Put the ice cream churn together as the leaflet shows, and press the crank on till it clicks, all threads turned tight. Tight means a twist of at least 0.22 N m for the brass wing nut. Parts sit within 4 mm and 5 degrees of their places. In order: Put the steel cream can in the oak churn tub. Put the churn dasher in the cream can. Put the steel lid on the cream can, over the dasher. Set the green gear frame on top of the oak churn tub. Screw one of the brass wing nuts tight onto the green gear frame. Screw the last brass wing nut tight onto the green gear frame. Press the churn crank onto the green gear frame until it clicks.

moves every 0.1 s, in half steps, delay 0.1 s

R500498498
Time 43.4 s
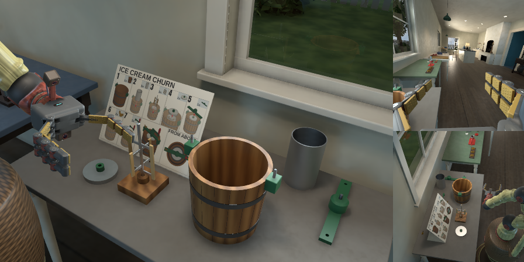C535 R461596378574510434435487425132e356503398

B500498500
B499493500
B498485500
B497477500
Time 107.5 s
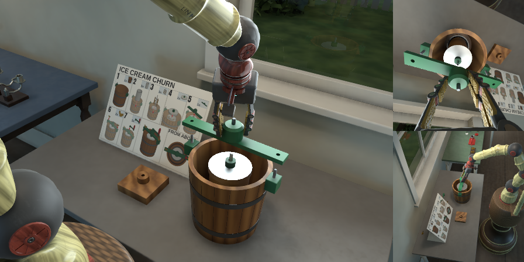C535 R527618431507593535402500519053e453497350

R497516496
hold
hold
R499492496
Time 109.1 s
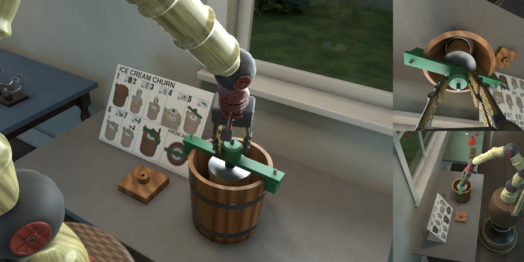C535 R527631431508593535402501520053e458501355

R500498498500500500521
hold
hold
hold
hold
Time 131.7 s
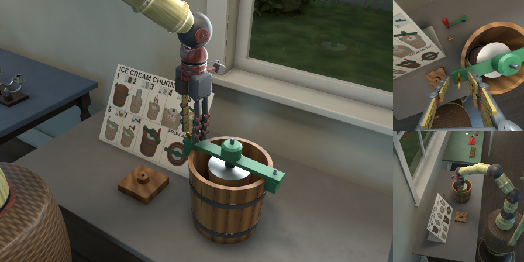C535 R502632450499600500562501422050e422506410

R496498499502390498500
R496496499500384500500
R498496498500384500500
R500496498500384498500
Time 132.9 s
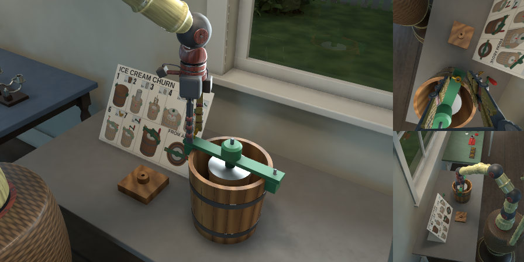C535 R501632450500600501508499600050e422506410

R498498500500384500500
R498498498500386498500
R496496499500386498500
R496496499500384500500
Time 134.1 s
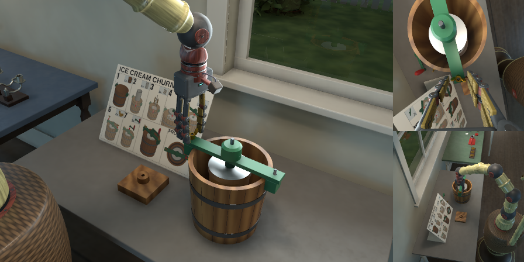C535 R501632450499600500444500417050e423505410

R498494500502384500500
R498496500500392500500
R498498500500432498500
R498496500500474498500
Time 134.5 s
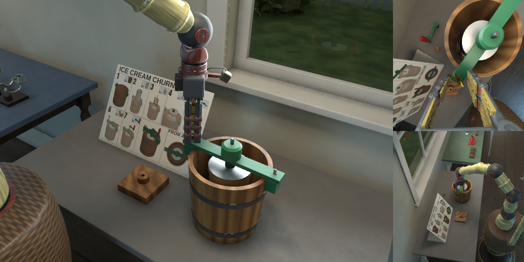C535 R502632450499600500518500402043e423505410

Re498518500
R498496498500500500464
hold
hold
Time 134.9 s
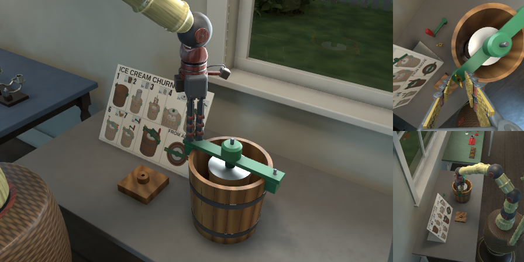C535 R502631450499600500523500403033e422506410

hold
hold
hold
hold
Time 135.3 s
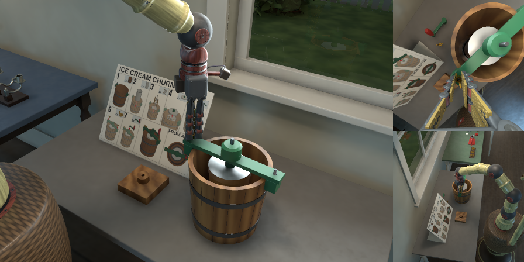C535 R502632450499600500523500403016e422506410

hold
hold
hold
R498496500500546500500
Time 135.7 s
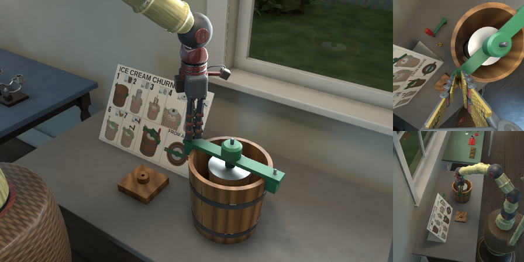C535 R502632450499600500523500403015e422506410

R498496500500594500500
R498496500500616500500
R498496500500616500500
R498496500500616500500
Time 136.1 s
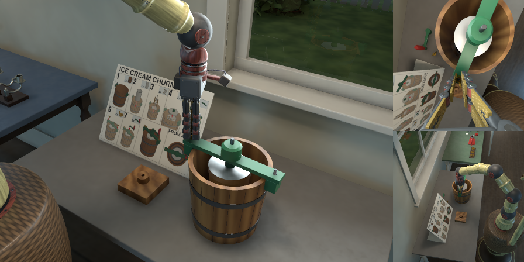C535 R502632450499600500471500404015e422506410

R498496500500616502500
R498496500500618502500
R498496500500618500500
R496496501500618500500
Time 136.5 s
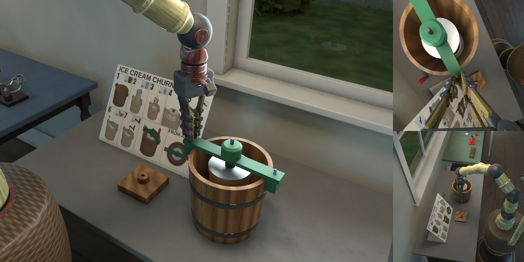C535 R502632449499600501406500467015e422506410

R496496501500616502500
R496496501500616502500
R496496501500616502500
R496496501500618502500
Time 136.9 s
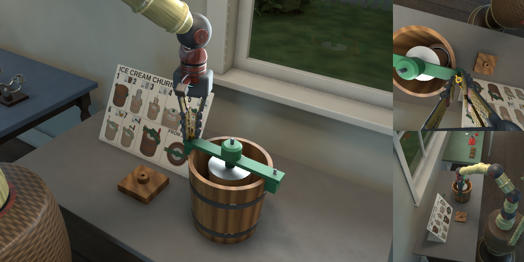C535 R501632449500600500408499538015e422506410

R496496501500618502500
R496496501500616500500
R496496501500616500500
R496496501502616500500
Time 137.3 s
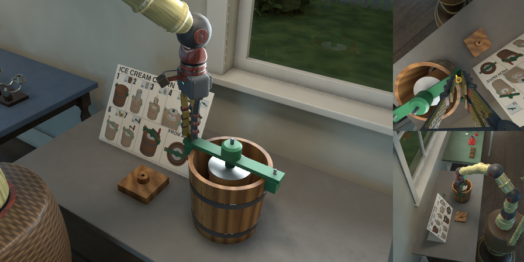C535 R501632449500600500467500594015e422505410

R496496501500616500500
R496496501500614502500
R496496501502614500500
R496496501500616500500
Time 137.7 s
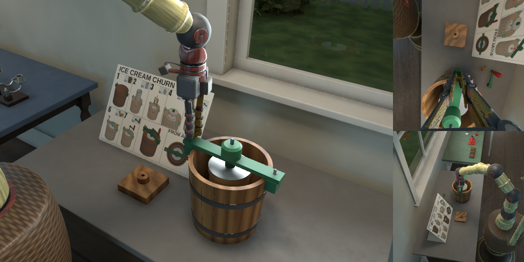C535 R501632450499600500556500583015e422505410

R496496501500616500500
R498496500500616500500
R498496500500616502500
R498496500500616502500
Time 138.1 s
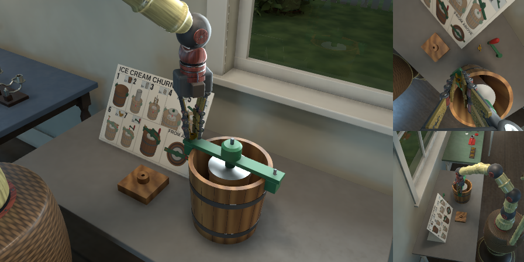C535 R501632450499600500599501513015e423505410

R498496500500616500500
R498496500500614500500
R498496500500608500535
R498496500500570500500
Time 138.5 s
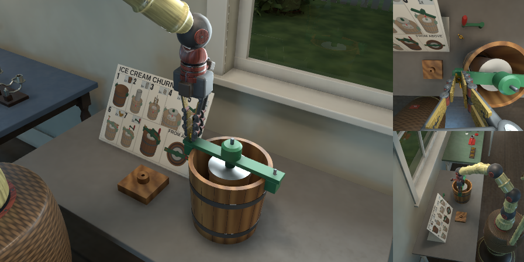C535 R502632450499600500577501436015e423505410

hold
hold
hold
hold
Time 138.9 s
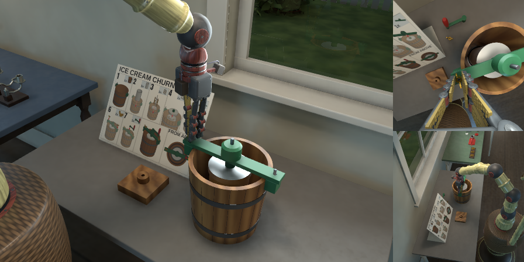C535 R502632450499600500561501421025e423505410

hold
hold
hold
hold
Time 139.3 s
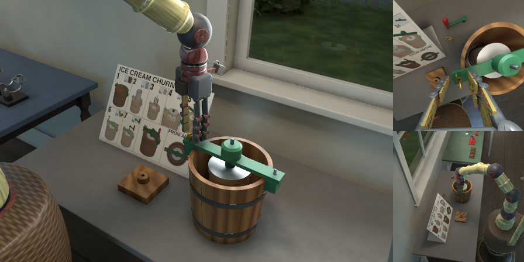C535 R502632450499600500562501421050e423505410

R496496501500494500500
R496496499500454500500
R498496498500412500500
R497498496502390500500
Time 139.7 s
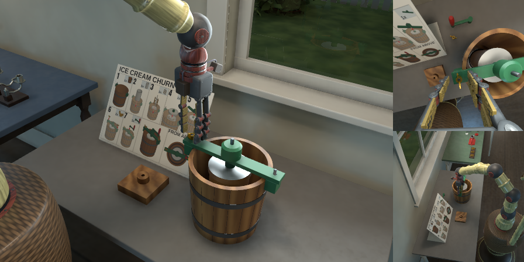C535 R501632450499600500577501437050e423505410

R498498498502386500500
R496496499500384498500
R498496498500384498500
R496496499500384500500
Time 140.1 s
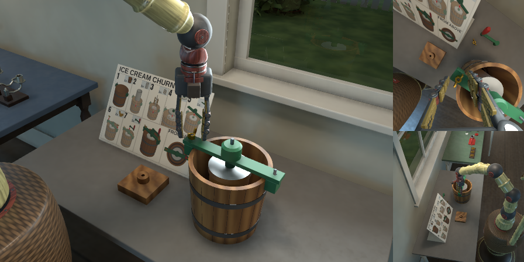C535 R501632450499600500599501514050e423505410

R498496498500384500500
R498496500502384500500
R498498498502386500500
R498498498500386498500
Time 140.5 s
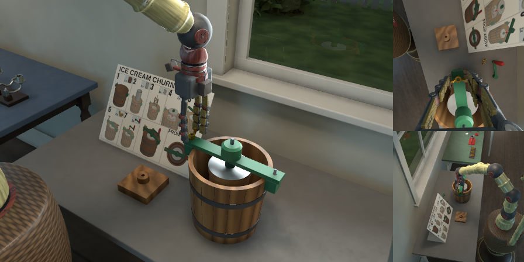C535 R502632450499600501555500583050e423505410

R498496498500386498500
R496496501500384498500
R496496499500384500500
R498496498500384500500
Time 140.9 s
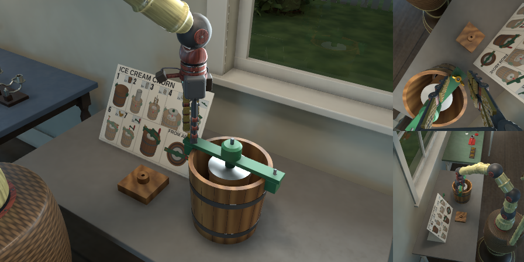C535 R501632450500600500475500597050e423505410

R498496498502386500500
R498498500502386498500
R498498500500384498500
R496496499500384498500
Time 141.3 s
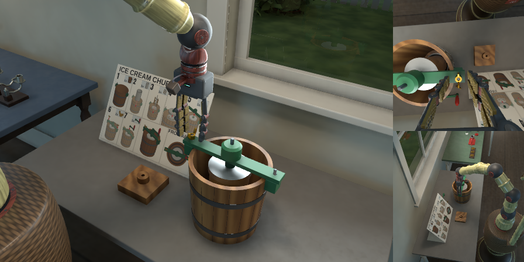C535 R502632450499600501412499547050e423505410

R496496499500386500500
R498496498500386500500
R498496500500384498500
R498496500502384498500
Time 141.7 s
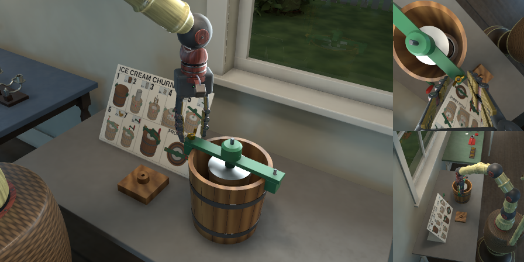C535 R502632450499600500410499456050e423505410

R496496499502386500500
R498496498500386500500
R500496500500384498486
R498496500502384498500
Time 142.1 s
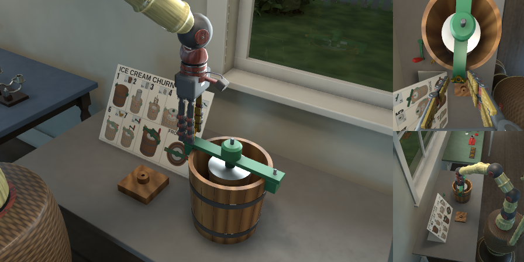C535 R502632450499600500473500404050e423505410

R496496501502392500500
R498496500500432500500
R498498500500474500500
hold
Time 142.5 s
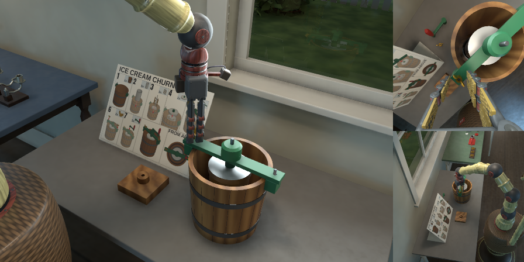C535 R502632450499600501524501403038e424505410

R496496499500500500462
hold
R498496498
hold
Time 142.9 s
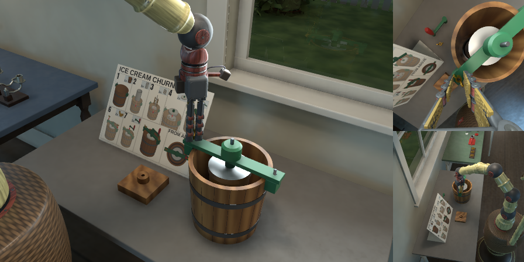C535 R501632449498600500524501403019e424505410

hold
Re489522495
Re489522495
Re492518497
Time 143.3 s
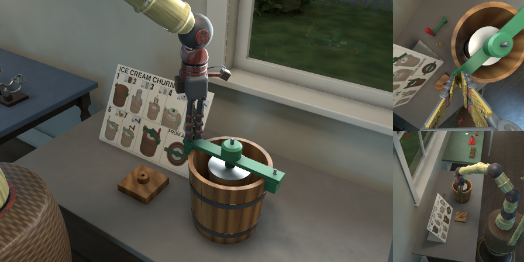C535 R502632450498600500524501403015e424505410

Re492516499
hold
Re494512501
Re494512501
Re494512501
Re494512501
Re494512501
R498494500500508498500
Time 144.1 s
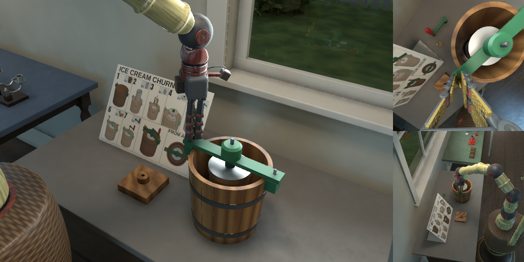C535 R502632450498600500524501403015e423506410

R498496500500548498500
R498496500500590500500
R500496500500612500500
R498496500500616500500
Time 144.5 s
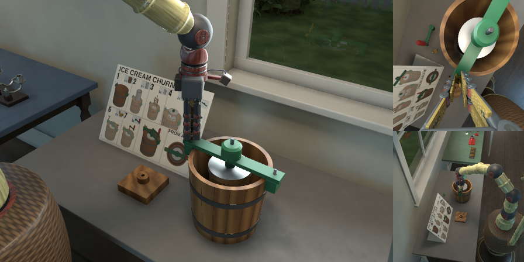C535 R502632450499600501472500404015e423506410

R498496500500616500500
R498496498500618500500
R498496498500618502500
R498496498500616502500
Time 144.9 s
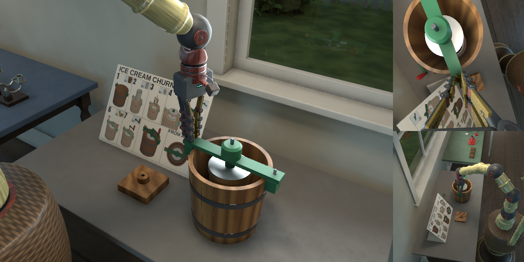C535 R502632450500600501415500448015e423505410

R498496498498616502500
R498496498498616502500
R498496498500616502500
R496496499500616500500
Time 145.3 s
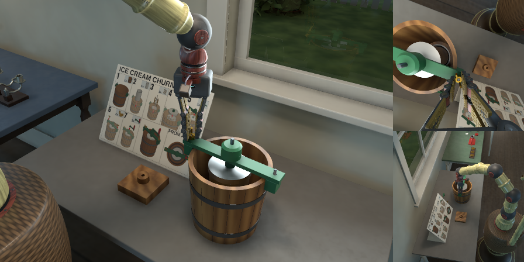C535 R501632449499600500408499538015e423505410

R496496499500616500500
R496496501500616502500
R496496501500616502500
R496496501500614502500
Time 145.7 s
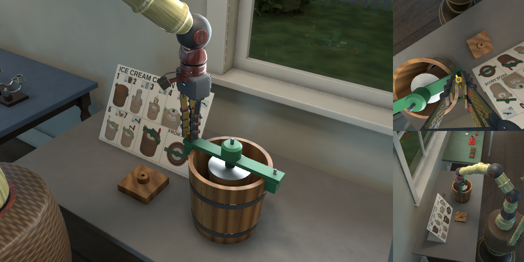C535 R501632449499600500457500590015e423505410

R496496501500614500500
R496496501500616500500
R496496501500616500500
R496496501500616500500
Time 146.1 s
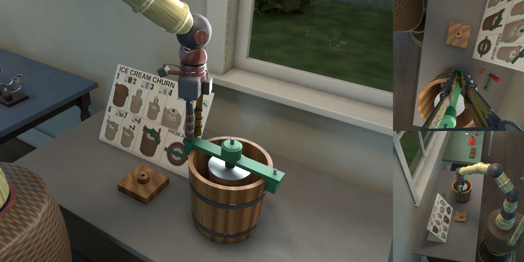C535 R501632450499600500538500592015e423505410

R496496501500616500500
R496496501500616502500
R498496502500616502500
R498496502500616502500
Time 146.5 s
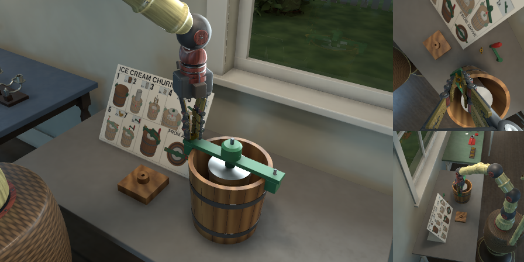C535 R501632450499600500594501533015e423505410

R498496502500616500500
R498496502500614500500
R498496502500614500500
R498496502500608500535
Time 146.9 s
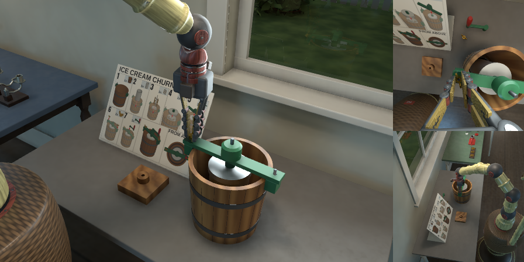C535 R501632450499600500583501444015e423505410

R498496502500570500500
R498496502500528500500
hold
hold
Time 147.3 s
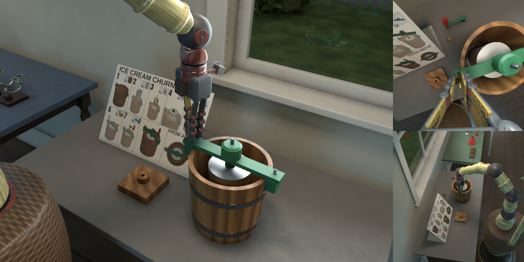C535 R501632450499600500561501421016e423505410

R498496500
hold
hold
hold
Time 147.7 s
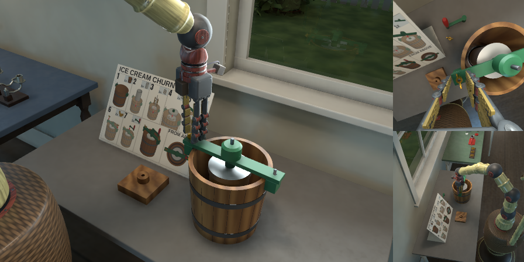C535 R502632450499600500561501421044e423505411

hold
R496496499500492500500
R496496499500454500500
R496496499502410500500
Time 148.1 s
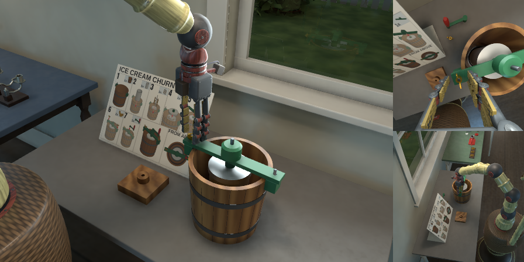C535 R502632450499600500571501430050e423505410

R498498498502388500500
R497498496500386498500
R497496496500386498500
R498496498500384500500
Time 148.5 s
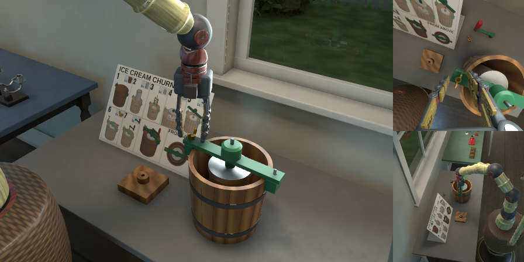C535 R502632450499600500600501493050e423505410

R498496500500384500500
R498496500500384500500
R496496499502386498500
R496496499502386498500
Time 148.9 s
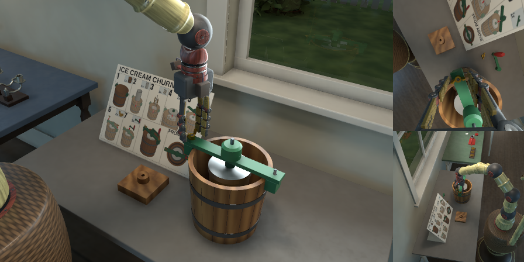C535 R502632450499600500571501570050e424505410

R496496499500384500500
R498496498500384500500
R500498500500386500500
R498498498500386498500
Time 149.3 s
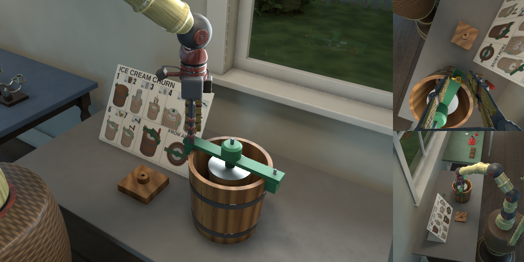C535 R502632450499600501486499599050e424505410

R498496498500384498500
R496496499502384500500
R498496500502386500500
R498496500500386498500
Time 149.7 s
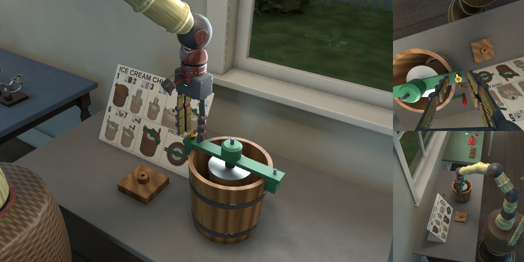C535 R501632450499600501423499564050e423504410

R498496500500384498500
R496496499500384498500
R498498498500384500500
R498496498500386500500
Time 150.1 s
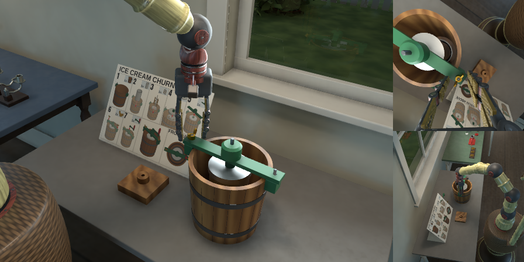C535 R502632450499600500401499486050e423504410

R498496500502386500500
R496496499502384498500
R496496499502384498500
R498496500500386498486
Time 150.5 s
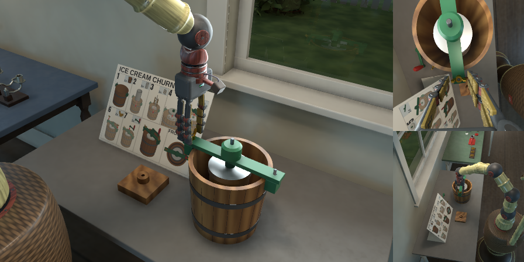C535 R501632450499600501453500412050e423504410

R500496500500386500500
R498498500500392500500
R498498500502430500500
hold
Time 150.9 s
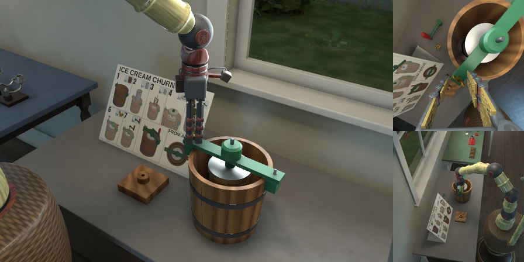C535 R502632450499600500519501402045e424505411

hold
R498496498500500498464
hold
hold
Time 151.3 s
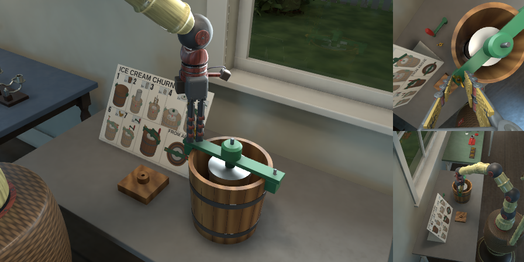C535 R502632450499600501524501403027e424504410

Re494528499
Re494528499
hold
Re496522501
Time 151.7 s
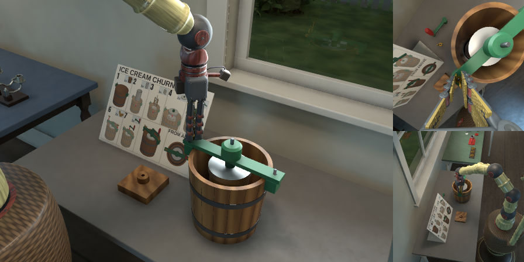C535 R502633450499600501524501403016e423505410

Re496522501
Re496522501
Re496522501
Re496522501
Re496522501
Re496522501
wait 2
R498494500500548500500
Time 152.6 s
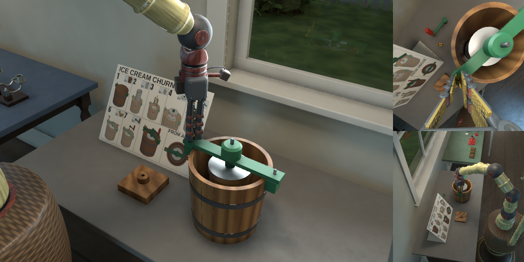C535 R502633450499600501524501403015e423505410

R498494500500594500500
R498494500500614502500
R498494500500616502500
R498494500500618502500
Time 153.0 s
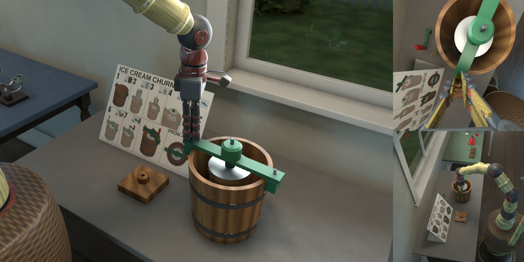C535 R502633450499600501472500404015e423505410

R498494500500618500500
R498494500498618502500
R498494500500616502500
R498494500500616502500
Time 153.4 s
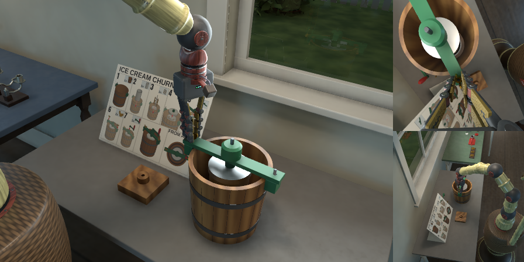C535 R502633449499600501410500457015e423505410

R498494500500618500500
R498494500500618500500
R498494500500618502500
R498494500500616502500
